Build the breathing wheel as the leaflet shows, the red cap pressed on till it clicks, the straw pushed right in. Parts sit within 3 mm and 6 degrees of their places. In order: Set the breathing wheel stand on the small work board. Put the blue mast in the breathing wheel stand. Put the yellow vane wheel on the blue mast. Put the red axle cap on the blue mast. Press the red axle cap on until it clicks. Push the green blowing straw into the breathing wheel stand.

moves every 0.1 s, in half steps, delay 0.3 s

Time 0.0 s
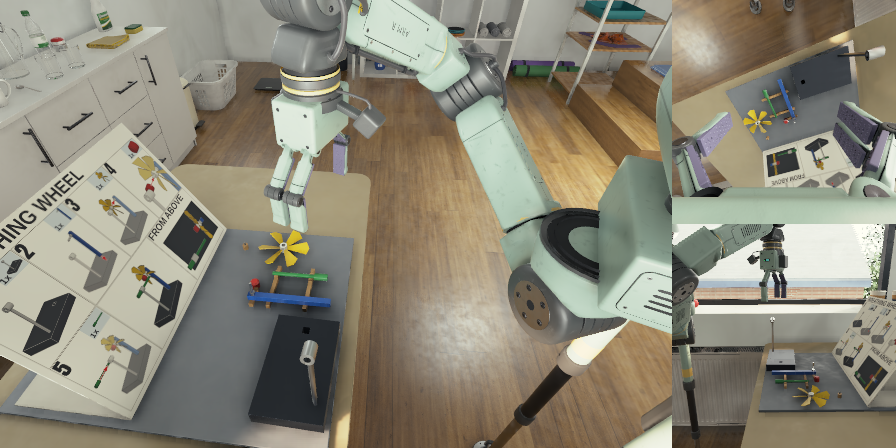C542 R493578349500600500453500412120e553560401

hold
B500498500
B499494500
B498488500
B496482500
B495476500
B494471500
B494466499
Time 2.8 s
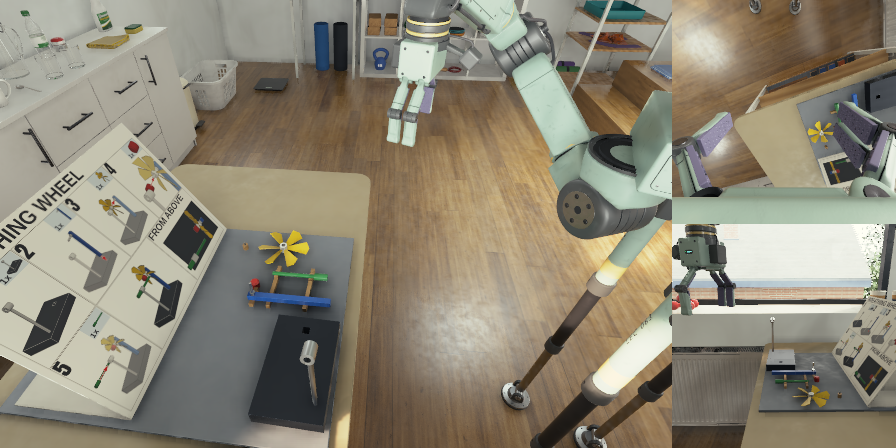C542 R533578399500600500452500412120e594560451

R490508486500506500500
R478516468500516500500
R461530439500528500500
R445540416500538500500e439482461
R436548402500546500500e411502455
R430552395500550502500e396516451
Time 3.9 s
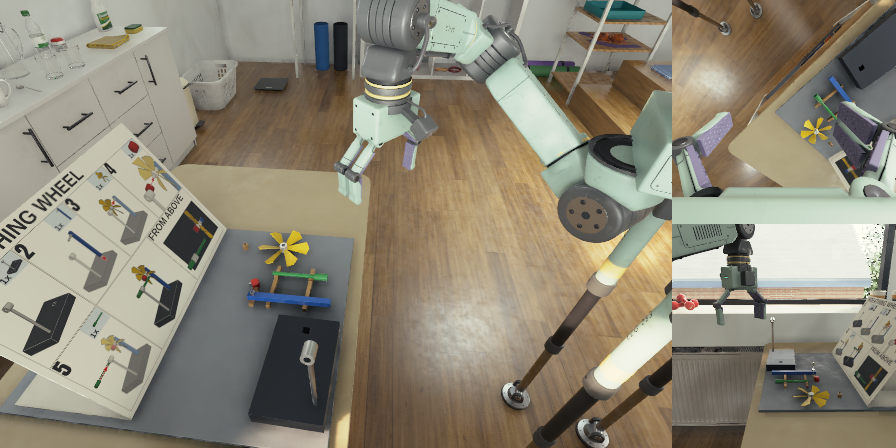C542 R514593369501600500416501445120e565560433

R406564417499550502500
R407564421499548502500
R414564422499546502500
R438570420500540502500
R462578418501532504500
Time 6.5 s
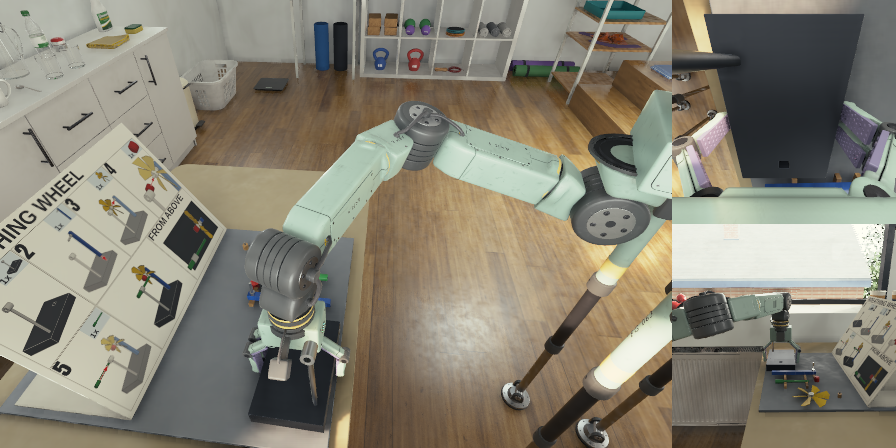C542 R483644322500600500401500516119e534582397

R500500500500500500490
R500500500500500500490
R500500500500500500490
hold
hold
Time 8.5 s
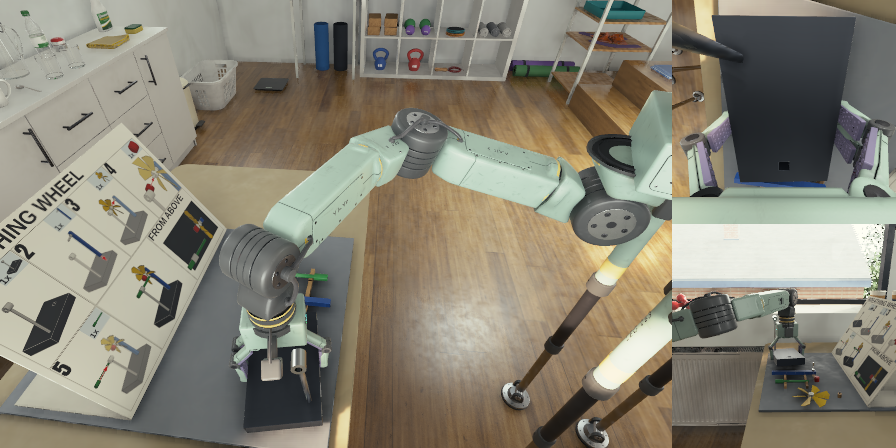C542 R475641321501600501402501483110e532583390

R497478503498402500500
R508474508498408500500
R516472508498422500500
R516480508500450500500
R512488505500472500500
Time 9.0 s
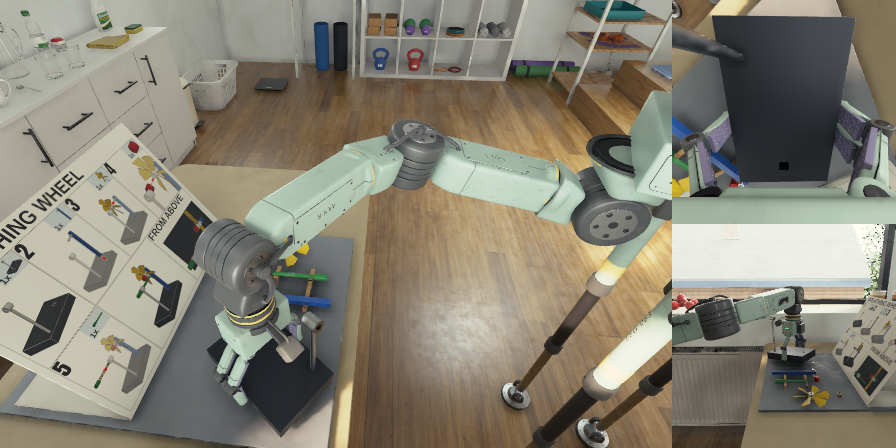C542 R471638321500600500447500415110e532586389

R506492501
R506492499498498499500
R506492499
R506496499502500500500
R505496497
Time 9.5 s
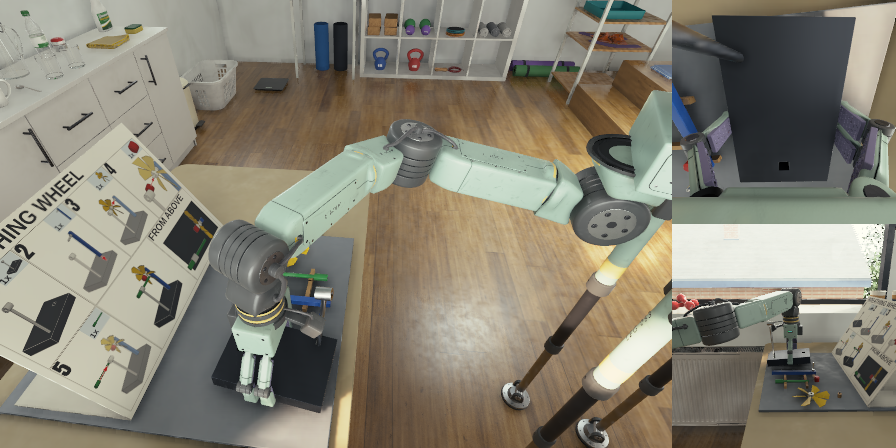C542 R473641323500600499478499402110e532588392

R506490499
R506484499
hold
hold
R505506497503498503510
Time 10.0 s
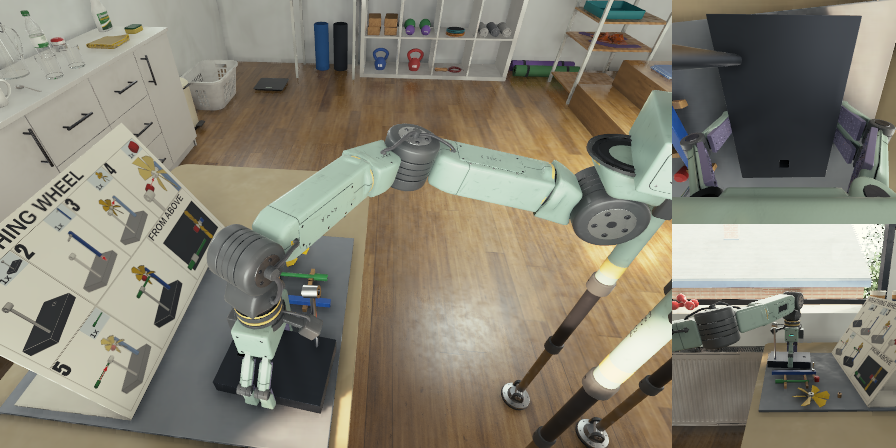C542 R473643323501600498478498402110e531589392

hold
hold
R502508501
hold
hold
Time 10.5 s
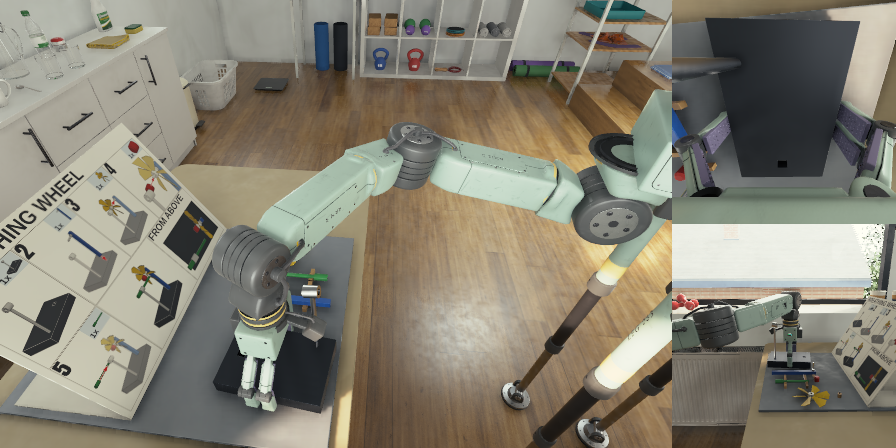C542 R473643322499600499479499402120e531589392

hold
hold
hold
hold
R500490500
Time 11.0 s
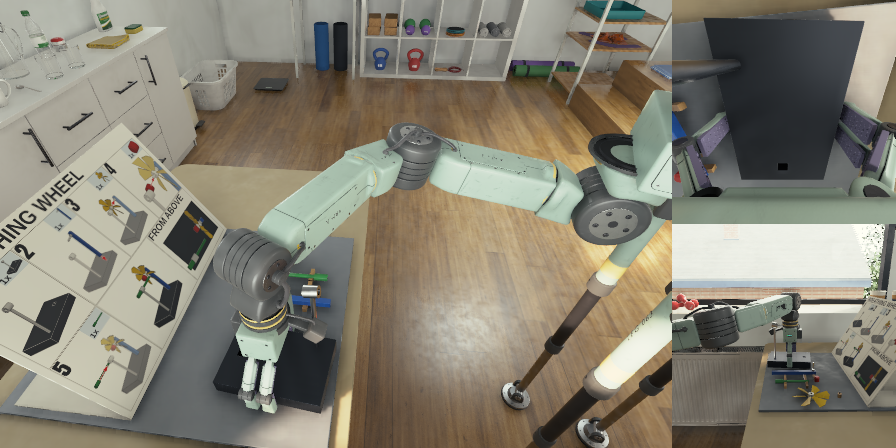C542 R473644323499600499479499402120e531589392

R500476500500502500500
R497454503500506500500
R492440510502516500500
R479436525506542499500
R466442541508570500460
R458454559511592502460
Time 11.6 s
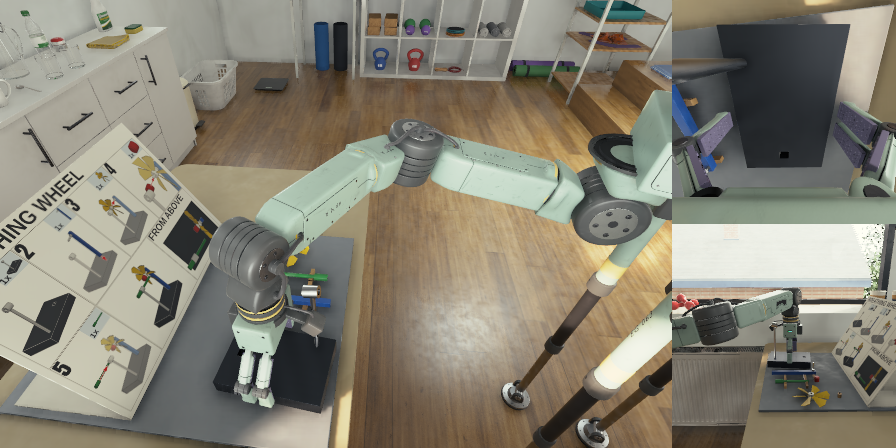C542 R473636323499600500474500404120e532585391

R456466574514606505460
R461478585514610507460
R468484590512610509460
R475492584513598511460
R480498571512580509460
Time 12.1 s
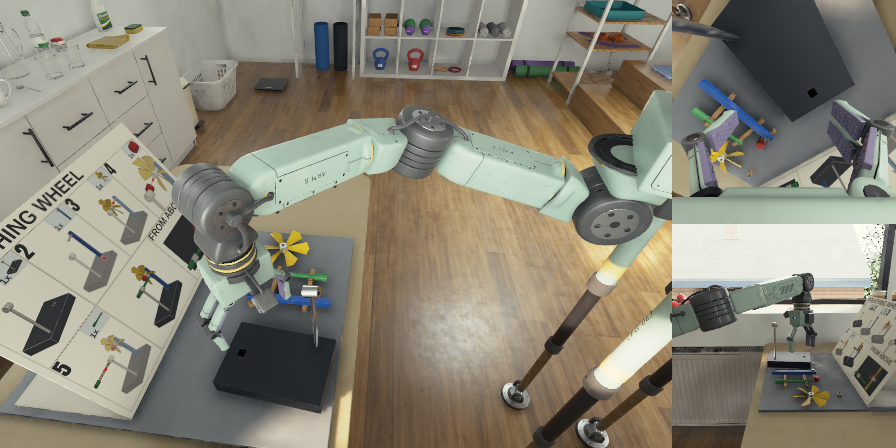C542 R463625339501600510412505453101e533579387

R486506546508552508460
R495512522503524505460
R499510506502508501460
hold
R500500500500500500500
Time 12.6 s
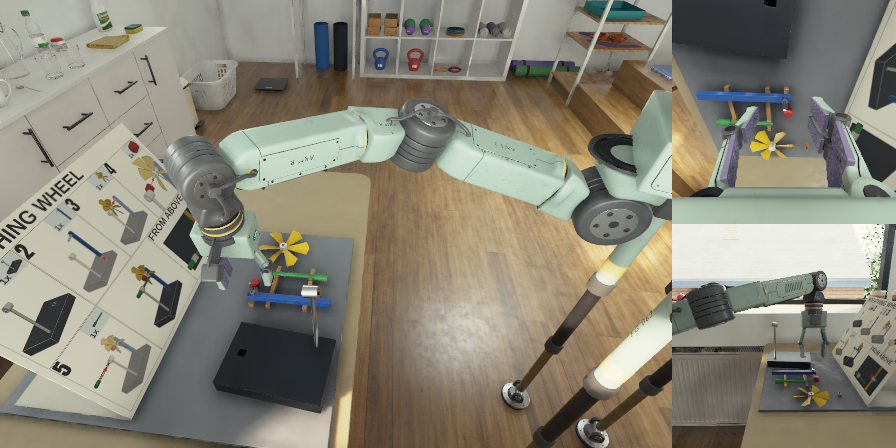C542 R459625355502599516401500512055e534578391

hold
hold
R500510498
R500520498
R500532500
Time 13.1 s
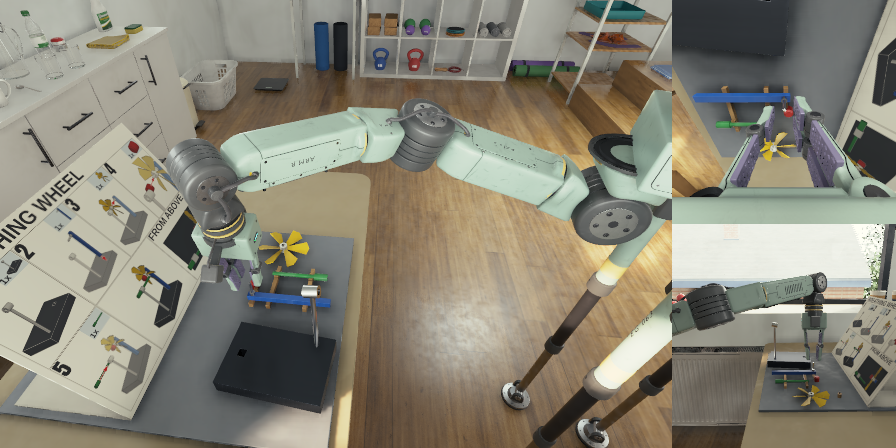C542 R459626355502599517401500513024e534578391

R500538500
R500532500
R500520500
R500508500
hold
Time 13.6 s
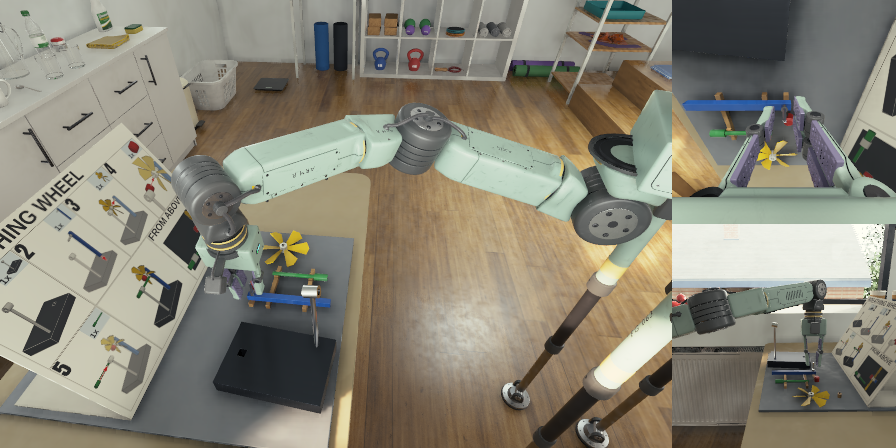C542 R458633355502599517401500513024e533581392

hold
R500500500500498500476
hold
R500498500500500500500
hold
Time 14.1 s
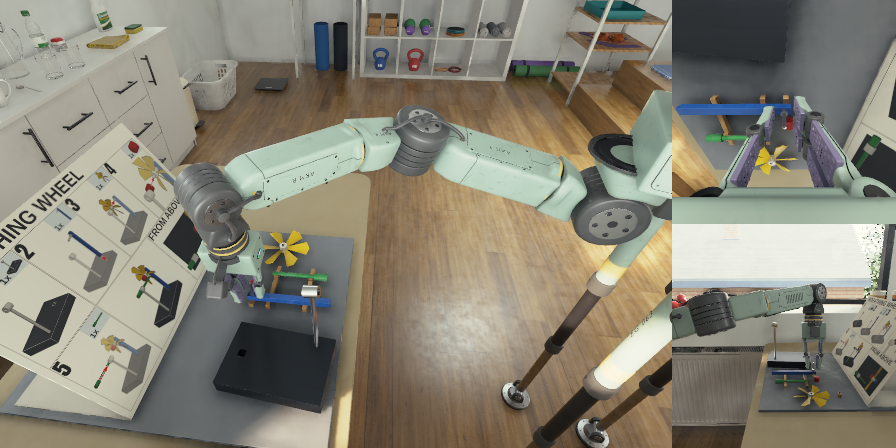C542 R458634355502599517401500513023e533582393

hold
hold
hold
hold
hold
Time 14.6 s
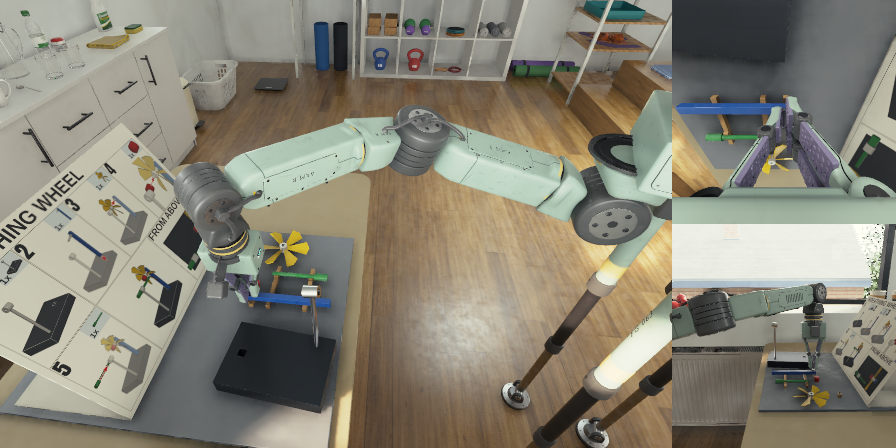C542 R458634355502599517401500513004e533582393

hold
R500490498
R501476496500500502500
R503454487505502513500
R505436476510504526500
R507422461516504543500
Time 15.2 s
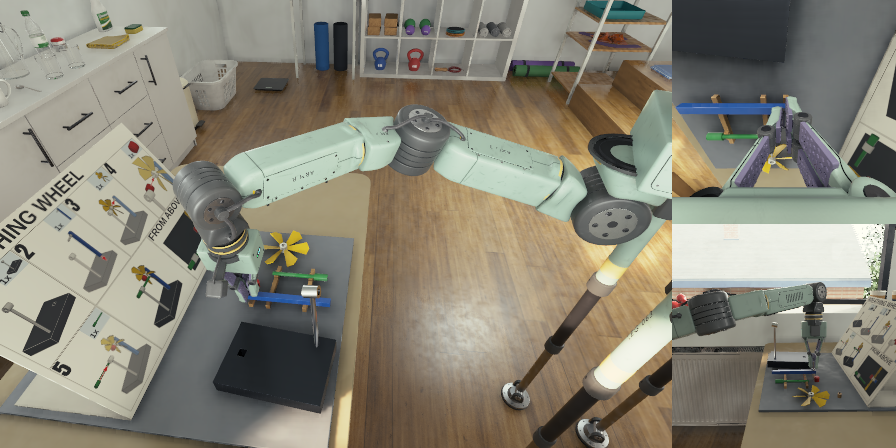C542 R458632354501599517401499513004e534581392

R508418449520506557500e527442510
R509414442520506565500e518462506
R508412438518506566500e507484496
R508412438516504568500e503488485
R510416438514504569500e498494476
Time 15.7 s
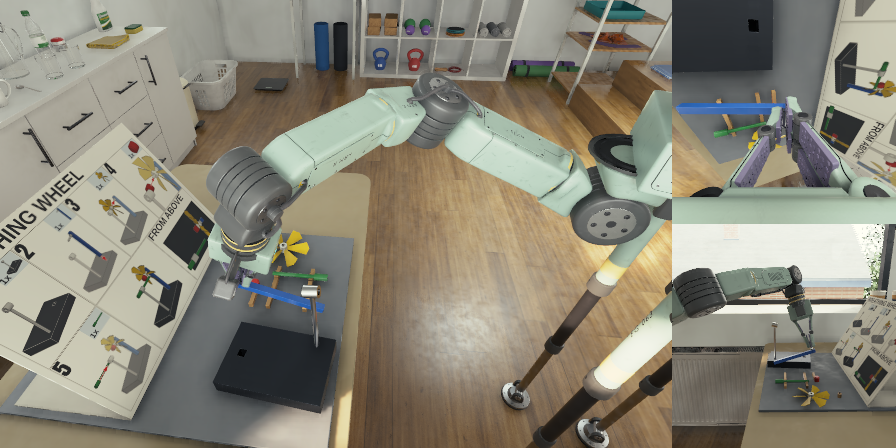C542 R460613344464588531410458514004e539568395

R511434442515502571500e492506475
R508456447512500569500e492508473
R507484451511498571500e493508471
R507504461510496568500
R513520470508494562500
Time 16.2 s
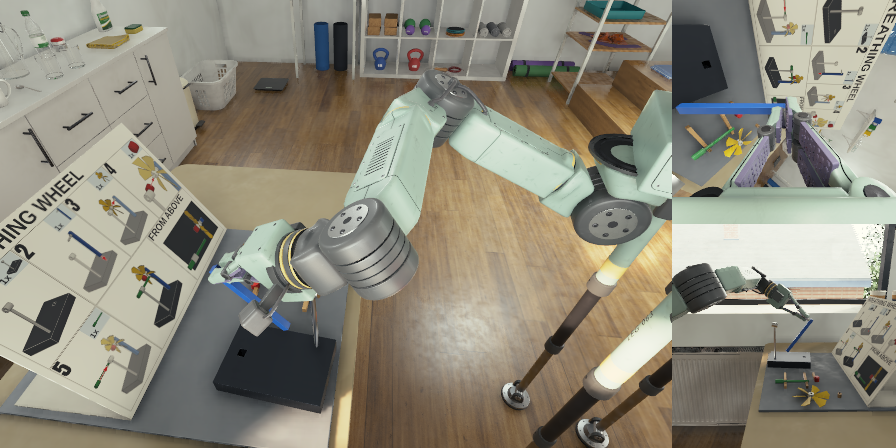C542 R463594329421547541452413508004e538567390

R517526484505494548500e494506475
R513524495503496530500e496502482
R509520502502498516500
hold
R501506504
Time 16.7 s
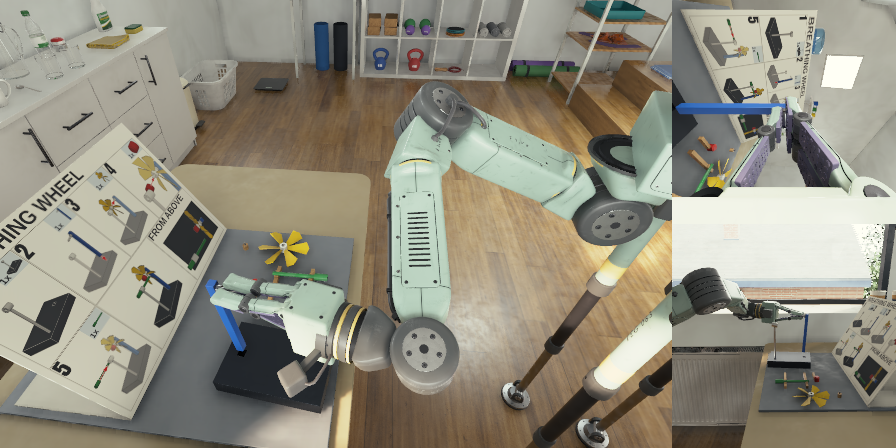C542 R466598322408502539498400501004e537569383

hold
hold
R503502497502502501500
R505504497
R505508497
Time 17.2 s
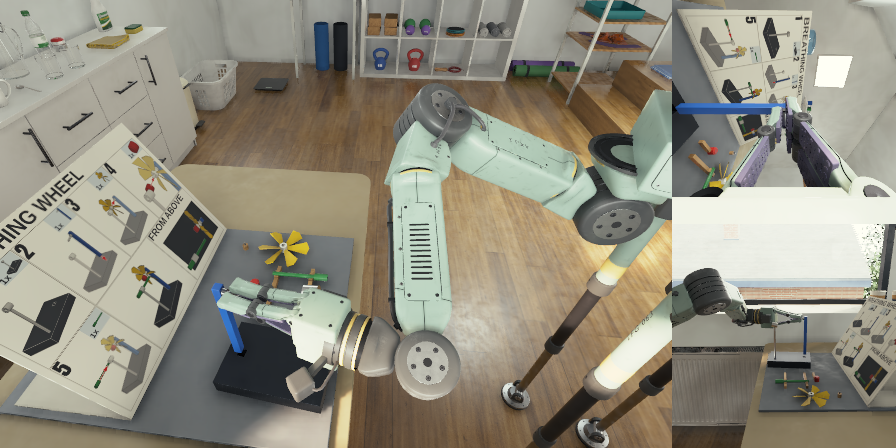C542 R466599323408500539500400501004e537569383

R502512500
R500514500
R500514500
R500512500
R500510500
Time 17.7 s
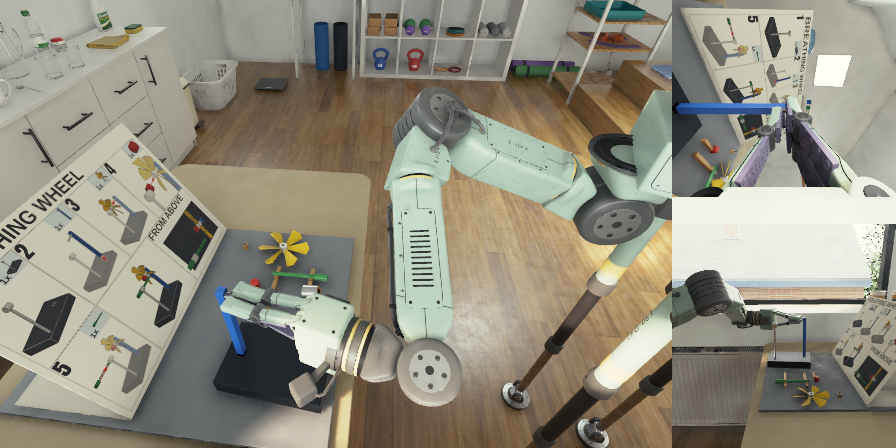C542 R467602322408499539501400500004e536570382

hold
hold
hold
R500508500
R500516500
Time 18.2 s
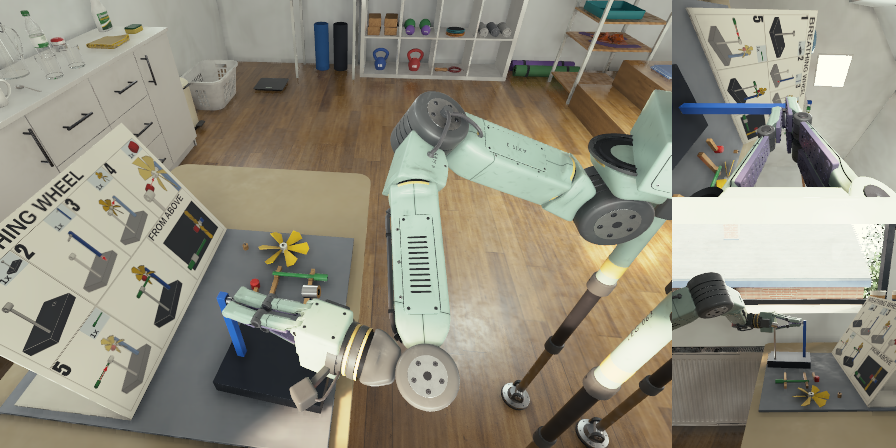C542 R467604322408499539501400500004e535572382

R500520500
R500516500
R500514500
R500516500
hold
R498514500501500496500
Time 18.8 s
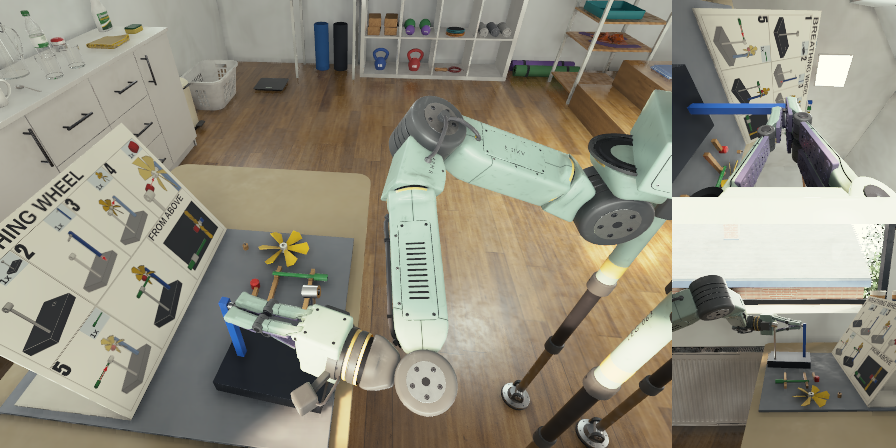C542 R467607322408498539502400500004e535573381

hold
hold
R499510502
R499508504
R500508502
R500506500
